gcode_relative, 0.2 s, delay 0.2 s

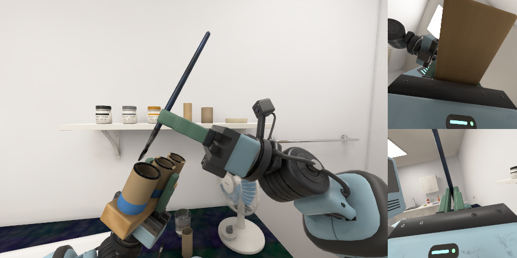R 446 40 1312, 0 90 43, 100 0 -1, 8. L 501 66 1207, -1 -45 89, 29 85 43, 50. Base. Head 0 4. Camera 227 0 1311, 100 0 -7, 0 -100 0

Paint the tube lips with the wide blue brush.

T1 G91 G1 X-6.0 Y0.4 Z-0.6 A0.0 B0.0 C0.0 S0.0
T2 G91 G1 X0.0 Y0.0 Z0.0 A0.0 B0.0 C0.0 S39.6
